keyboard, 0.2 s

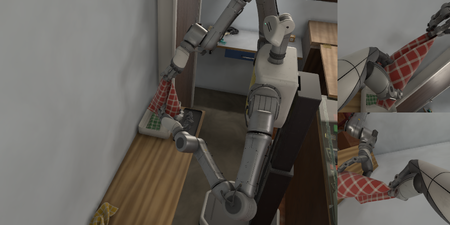R 1 789 1143, -61 79 9, -15 0 -99, 0, tips 18 45 135, 27 52 135, 8 54 137, -12 52 132. L 33 957 1122, 24 10 97, 96 12 -25, 61, tips 12 -13 134, 25 -89 135, 7 -90 136, -12 -91 131. Base. Camera 1371, 1 66 75, 100 -1 0

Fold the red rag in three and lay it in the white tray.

L> f10
